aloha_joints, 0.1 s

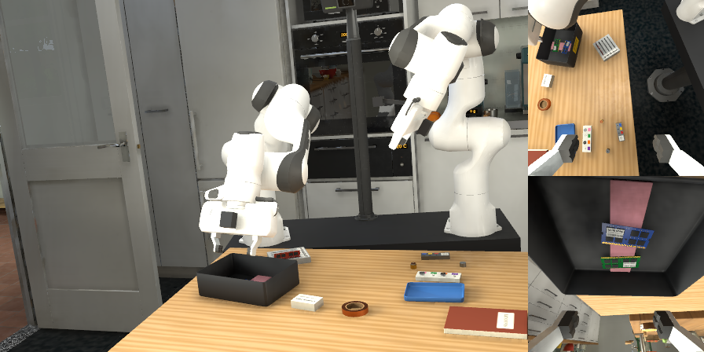R joints 47 51 -52 86 37 40 11, 833 -279 972, 39 -15 -91, 36 93 0, 80. L joints 14 5 1 103 33 70 78, 619 119 1161, -6 -51 -86, -97 25 -8, 80. Camera 2252 79 1440, -96 -18 -20, -16 98 -10
[0.237, 0.087, 0.025, 1.799, 0.567, 1.227, 1.369, 1.00, 0.815, 0.885, -0.901, 1.494, 0.652, 0.699, 0.187, 1.00]

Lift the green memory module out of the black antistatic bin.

[0.237, 0.089, 0.025, 1.797, 0.567, 1.227, 1.370, 1.00, 0.795, 0.899, -0.891, 1.463, 0.647, 0.735, 0.193, 1.00]
